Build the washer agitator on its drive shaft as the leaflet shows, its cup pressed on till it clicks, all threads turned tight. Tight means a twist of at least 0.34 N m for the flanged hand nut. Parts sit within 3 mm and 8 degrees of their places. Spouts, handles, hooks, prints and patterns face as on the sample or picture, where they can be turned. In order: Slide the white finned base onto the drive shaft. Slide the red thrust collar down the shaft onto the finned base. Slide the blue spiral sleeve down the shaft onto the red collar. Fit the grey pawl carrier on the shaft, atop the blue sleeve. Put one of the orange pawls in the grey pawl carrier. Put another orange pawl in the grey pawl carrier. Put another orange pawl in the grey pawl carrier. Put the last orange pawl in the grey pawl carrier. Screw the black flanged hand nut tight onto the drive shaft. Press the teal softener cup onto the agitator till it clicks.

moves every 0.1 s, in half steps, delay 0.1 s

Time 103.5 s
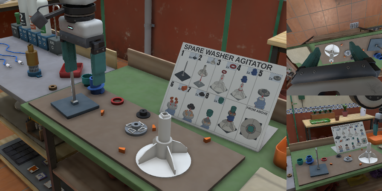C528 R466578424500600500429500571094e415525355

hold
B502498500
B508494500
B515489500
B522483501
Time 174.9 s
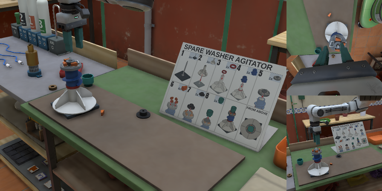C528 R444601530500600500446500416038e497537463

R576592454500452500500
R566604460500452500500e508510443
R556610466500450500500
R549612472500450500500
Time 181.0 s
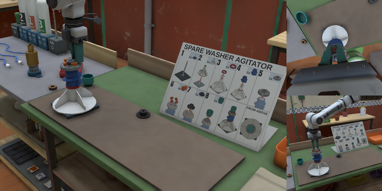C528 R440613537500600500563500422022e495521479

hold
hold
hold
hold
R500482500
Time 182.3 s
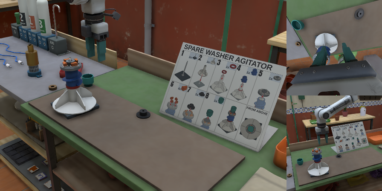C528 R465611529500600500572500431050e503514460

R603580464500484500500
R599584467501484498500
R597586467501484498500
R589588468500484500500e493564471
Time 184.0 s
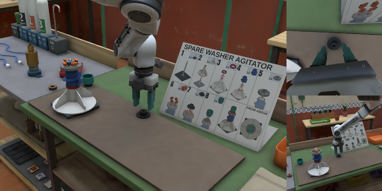C528 R501651516500600500586500448050e499541448

R500528500500500500460e488530498
R501520498500500500460
hold
R500502500500500500460
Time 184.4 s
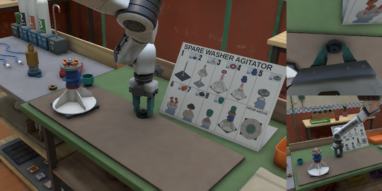C528 R501657516500600500586500448038e497545448

R500500500500500500467
hold
hold
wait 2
R500486500
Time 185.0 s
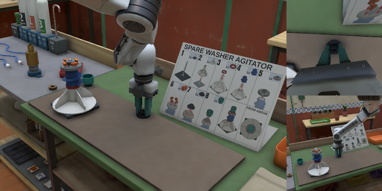C528 R501657516500600500586500448028e497545449

R496470500500496500500
R480446503500484500500
R461426509500468500500
R441410514500456500500
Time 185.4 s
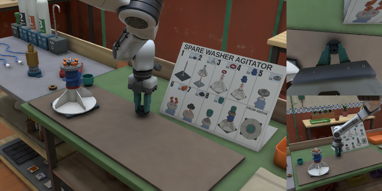C528 R498648517500600500590500456028e500538447

R424404519500452500500
R416404521499450502500
R413408519499448502500
R410410520499448502500
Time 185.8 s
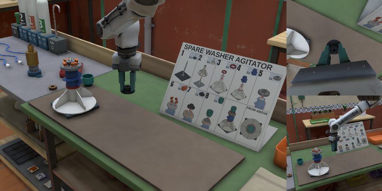C528 R482628521500600501600500490028e503524451

R409410522498448499500
R408414524498448499500e495436556
R405418522499450502500e489436560
R400424522499450502500
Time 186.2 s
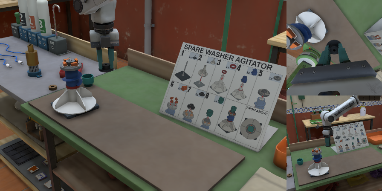C528 R463609526501600500596499529028e502510462

R397434524500450500500
R399462524500454500500
R409492522499460502500
R438518515499470502500
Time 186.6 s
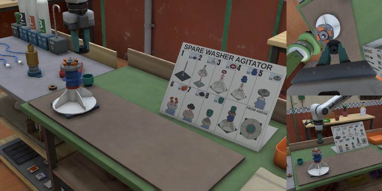C528 R441598530500600500580500560028e497506477

R468530508500480500500
R489524503
R497512501
hold
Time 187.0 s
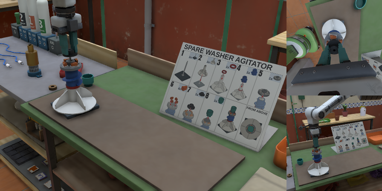C528 R435603532500600500572500570028e495509482

hold
hold
R500498500500498500500
hold
hold
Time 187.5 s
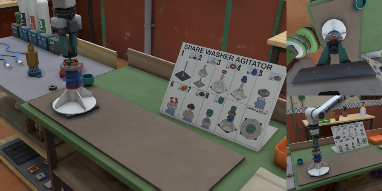C528 R435603532500600500571500570028e495509482

hold
R498506499
R497510501
R497514501
R500514500
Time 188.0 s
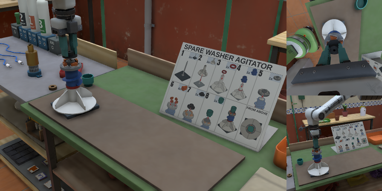C528 R434605532500600500571500570028e494511482

R501514498
R501520498
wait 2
R500514500
R500506500
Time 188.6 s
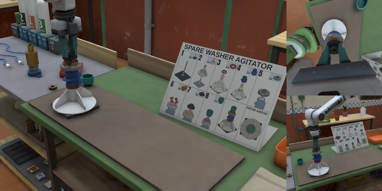C528 R434605532501600500571500570028e494511482

R500498500
R500490500
R500486500
R500490500
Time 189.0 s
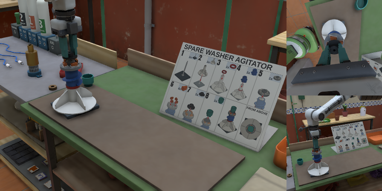C528 R434604532500600500571500570028e494510482

hold
hold
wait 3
R501504498
R501510498
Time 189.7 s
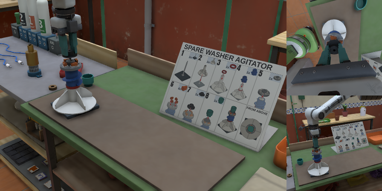C528 R434604532500600500571500570028e494510482

R500514500
R500514500
R498514499
R498518499
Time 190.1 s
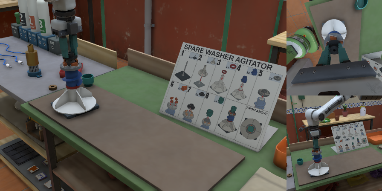C528 R435605532500600500571500570028e494511482

R500518500
hold
hold
R500502500502544501500e505512491
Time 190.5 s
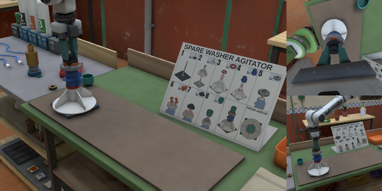C528 R435608532500600500571500570028e494513482

R500502500502590501500
R499502502500610500500
R499502502500610500500
R499502502502610501500
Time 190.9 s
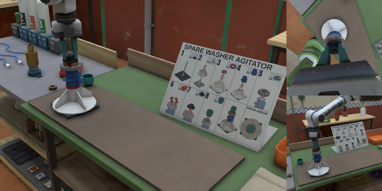C528 R435608532500600499599500516028e495521478

R500502500502612501500
R500502500501612498500
R499502502501610498500
R499502502501610498500
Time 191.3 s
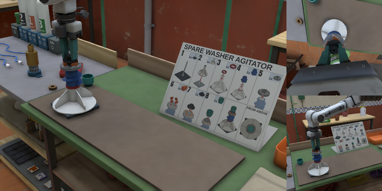C528 R435608532500600500580500440028e495531474

R499502502501610498500
R499502502501612498500e490548481
R499502502501612498500
R499502502500610500500
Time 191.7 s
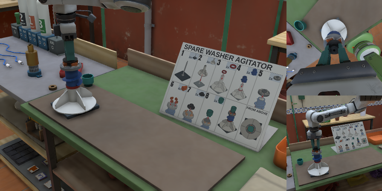C528 R435608532500600500511500401028e493542469

R499502502500610500500
R499502502501612498500
R499502502500612500500
R499502502500610500500e482534491
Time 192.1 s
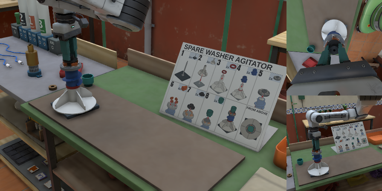C528 R435608532500600500436500423028e488554465

R499502502500610500500e491518495
R499502502500610500500e497504501
R499502502500612500500e501496503
R499502502500612500500e497502501
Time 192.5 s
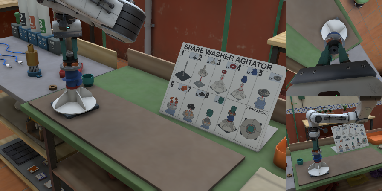C528 R435608532500600500400500493028e487556465

R499502502500610500500e497502501
R499502502500610500500e501496503
R499502502500612500500e497504501
R499502502500612500500e499504502
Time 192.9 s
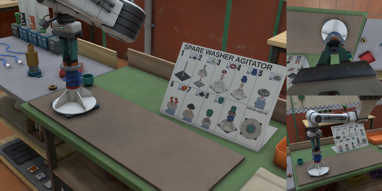C528 R435608532500600500426500567028e487556464

R499502502500610500500e503496504
R499502502500610500500e497504501
R499502502500604500500
R499502502500566500500e484526492
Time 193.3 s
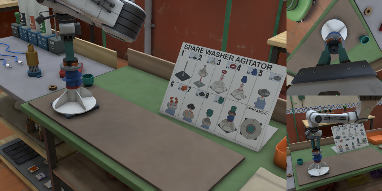C528 R435608532500600500497500600028e486559464

R499502502500526500500
hold
hold
R499502502500530500500
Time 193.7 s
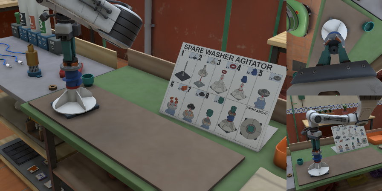C528 R435608532500600500517500599028e485560463

R500502500500556500500
R500502500500544500500
R500502500500518500500
hold
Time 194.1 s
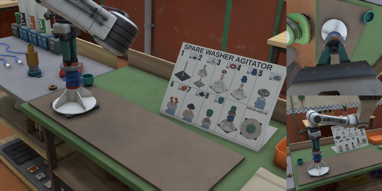C528 R435608532500600500542500591028e482565462

hold
R499502502500500500510
R499502502500500500508
hold
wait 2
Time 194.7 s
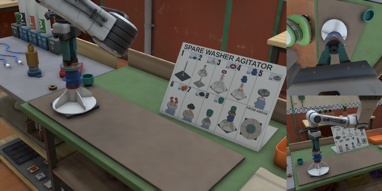C528 R434608532500600500543500590035e481565462

hold
R501498498500476500500e513480505
R501498498500432500500
R500498500500400500500e536444517
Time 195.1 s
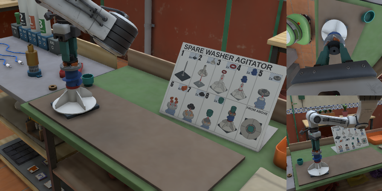C528 R435608532500600500530500595036e484561463

R500500500500390500500
R500498500500390500500e531440519
R500498500500390500500
R500498500500388500500
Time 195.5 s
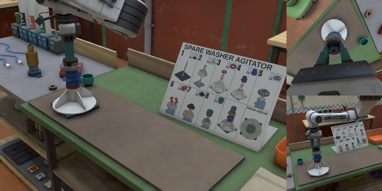C528 R435608532500600500453500588036e491548467

R498500499500388500500e519444519
R500500500500390500500
R501498498498390499500
R500498500498388499500e511446522
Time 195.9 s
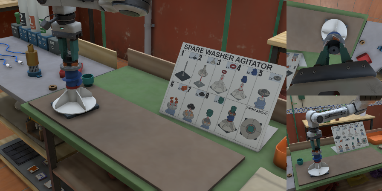C528 R435608532500600500403500525036e494537472

R500498500499388502500
R500498500499390502500e505448521
R500500500500390500500
R500500500500388500500e499450524
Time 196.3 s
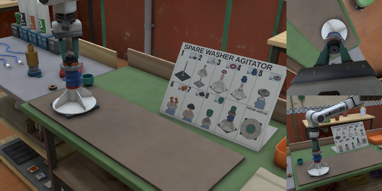C528 R435608532500600500416500446036e495526476

R500498500500388500500
R500498500500388500500
R498500499500390500500e495452522
R501500498500390500500
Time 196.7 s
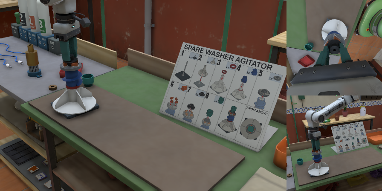C528 R435608532500600500483500401036e495516481

R500498500500388500500
R500498500500388500500e491458522
R500498500500390500500
R500498500500390500500e486454522
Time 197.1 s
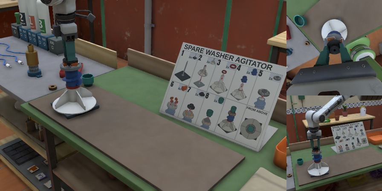C528 R435608532500600500561500420036e493506485

R498498499500388500500
R500498500500388500500
R500500500500390500500
R500500500500390500500
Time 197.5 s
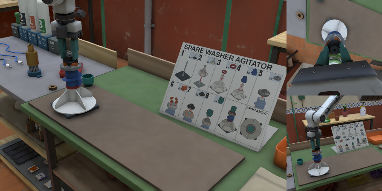C528 R435608532500600500600500490036e489498490

R500498500500388500500e490484510
R500498500500412500500
R500500500500458500500
R500500500500488500500
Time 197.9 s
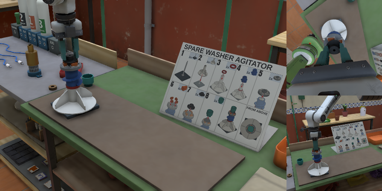C528 R434608532500600500583500556036e488495491

hold
R501500498500502500464
hold
R498498499500500500500
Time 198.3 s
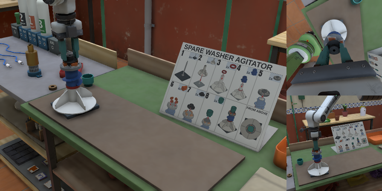C528 R435608532500600500582500557036e488495491

hold
hold
hold
R500500500
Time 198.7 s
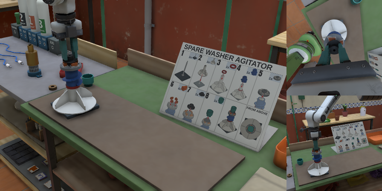C528 R434608532500600500582500557028e488495491

hold
R500500500500524500500
R500500500500570500500
R500500500500602500500
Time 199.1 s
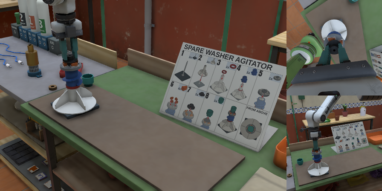C528 R435608532500600500593500537028e489497490

R500500500500610500500
R500500500500612500500e515538481
R498500499500612500500
R498500499500612500500
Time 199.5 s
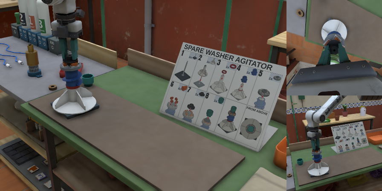C528 R435608532500600500590500457028e493506485

R498500499500612500500
R498500499500612500500e508544481
R498500499500612500500
R497500501500612500500
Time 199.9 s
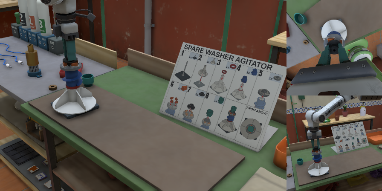C528 R435608532500600500529500404028e495516480

R497500501500612500500e503546481
R497500501500612500500
R497500501500612500500
R497500501500612500500e496550482
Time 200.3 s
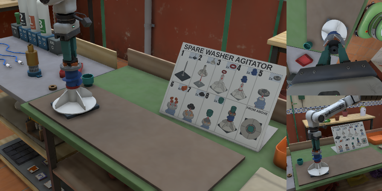C528 R435608532500600500449500414028e495527475

R497500501500612500500
R499500502500612500500e491552482
R499500502500612500500
R499500502500612500500e489550483
